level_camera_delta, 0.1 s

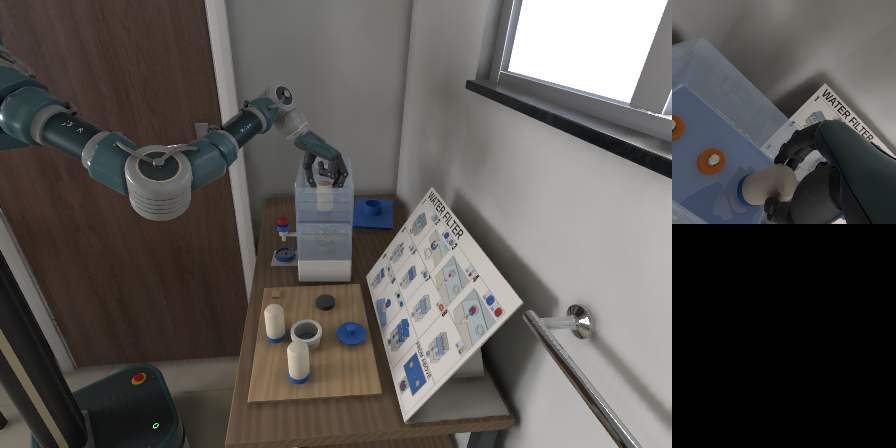R -29 365 850, 1 100 -10, 100 0 7, 34, tips 15 23 124, 24 72 125, 7 72 125, -10 40 62, -21 40 56. Base. Camera 628, 0 49 87, 100 0 0

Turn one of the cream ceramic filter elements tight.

R501499500499556500485t501513497i499495499m500494498r500500497l500500499 B500500500
